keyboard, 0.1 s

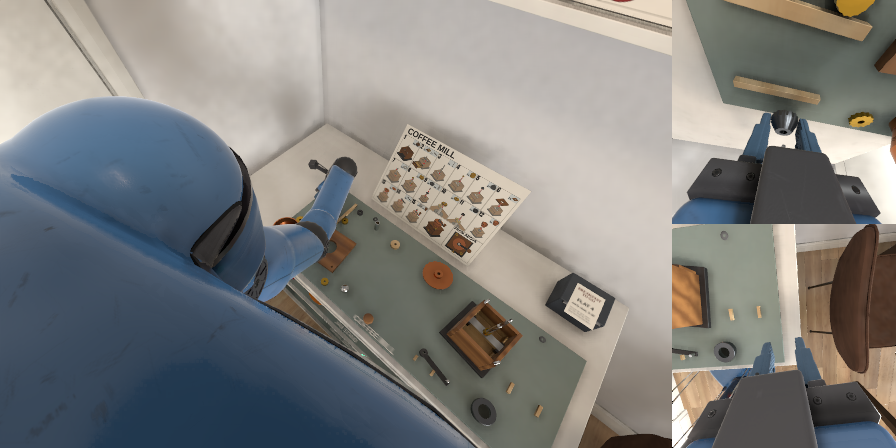R 525 707 -94, 16 97 20, 79 0 -61, 32. L -50 829 668, -34 89 29, -65 0 -76, 37. Base. Camera 882, 0 84 54, 100 0 0

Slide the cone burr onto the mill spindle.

L> d5 r2 s5 e1 j1 x6
